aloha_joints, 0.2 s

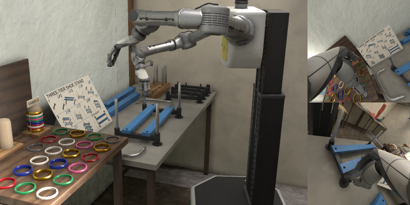R joints 39 55 -49 94 102 -73 -78, 558 -271 130, 2 1 -100, -34 94 1, 29, tips 15 28 134, 25 73 135, 7 73 135, -11 43 71. L joints 72 90 -67 110 -97 50 -151, 595 321 434, 7 -2 -100, -97 25 -7, 104, tips 9 10 133, 25 -112 135, 6 -113 135, -11 -113 131. Torso joints 741. Base. Camera 355 2009 809, 6 -95 -31, -100 -7 0
[1.263, 1.573, -1.165, 1.911, -1.696, 0.873, -2.640, 1.00, 0.009, 0.010, 0.133, 0.025, -0.112, 0.135, 0.006, -0.113, 0.135, -0.011, -0.113, 0.131, 0.685, 0.963, -0.847, 1.637, 1.780, -1.272, -1.360, 0.28, 0.015, 0.028, 0.134, 0.025, 0.073, 0.135, 0.007, 0.073, 0.135, -0.011, 0.043, 0.071, 0.741, 0.000, 0.000, 0.000]

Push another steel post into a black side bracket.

[1.263, 1.573, -1.164, 1.912, -1.696, 0.873, -2.640, 1.00, 0.009, 0.010, 0.133, 0.025, -0.112, 0.135, 0.006, -0.113, 0.135, -0.011, -0.113, 0.131, 0.696, 0.984, -0.833, 1.671, 1.795, -1.285, -1.333, 0.28, 0.015, 0.028, 0.134, 0.025, 0.073, 0.135, 0.007, 0.074, 0.135, -0.011, 0.044, 0.071, 0.741, 0.000, 0.000, 0.000]
